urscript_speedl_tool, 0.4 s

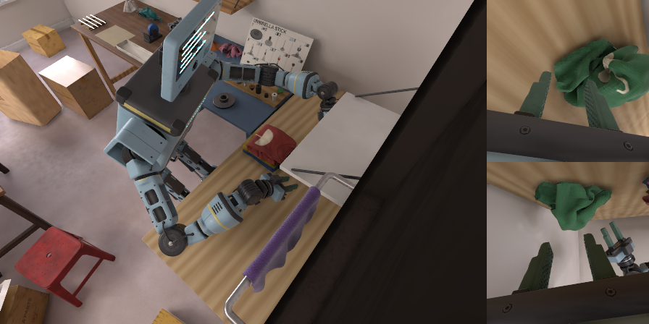R 151 920 552, 77 45 44, -56 17 81, 40. L 366 972 845, 13 88 -46, -1 -46 -89, 42. Base. Camera 1854, -3 81 58, 100 4 0

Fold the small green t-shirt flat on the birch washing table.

speedl(in_tool([0.000, 0.000, 0.000, 0.00, 0.00, 0.00]), a=5) # right
rq_move(162) # right
speedl(in_tool([0.014, 0.003, 0.002, -0.06, 0.10, -0.65]), a=5) # left
rq_move(157) # left
set_base([0.000, 0.000, 0.000])
